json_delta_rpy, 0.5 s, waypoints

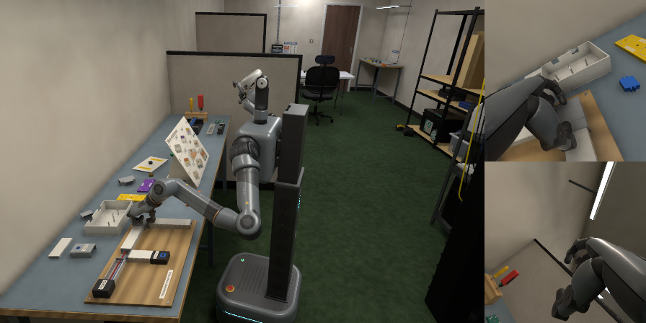R 366 -656 1194, 50 -72 -48, 48 -23 85, 31, tips 17 14 108, 27 79 110, 6 44 75, -13 40 67. L 427 427 855, 10 -14 -99, -91 -42 -3, 18, tips 17 -23 105, 26 -72 109, 6 -44 75, -13 -41 67. Base. Camera -261 1305 1626, 26 -87 -42, -96 -29 2

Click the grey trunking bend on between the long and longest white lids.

{"right": {"position": {"x": 4.2, "y": 3.6, "z": 1.1}, "rotation": {"roll": -0.2, "pitch": 0.2, "yaw": 0.0}, "thumb": {"thumb_x": -0.1, "thumb_y": -0.1, "thumb_z": 0.0}, "index": {"index_x": 0.4, "index_y": 0.5, "index_z": 0.1}, "middle": {"middle_x": 0.0, "middle_y": 0.2, "middle_z": -0.2}, "ring": {"ring_x": -0.1, "ring_y": -0.1, "ring_z": -0.2}}, "left": {"position": {"x": 2.6, "y": 2.3, "z": -1.9}, "rotation": {"roll": -0.1, "pitch": 0.5, "yaw": 0.0}, "grip": 0.27, "thumb": {"thumb_x": -0.9, "thumb_y": 6.5, "thumb_z": 6.0}, "index": {"index_x": 0.3, "index_y": -2.2, "index_z": 2.1}, "middle": {"middle_x": 0.0, "middle_y": 0.8, "middle_z": 0.0}, "ring": {"ring_x": -0.2, "ring_y": 0.0, "ring_z": -0.8}}}
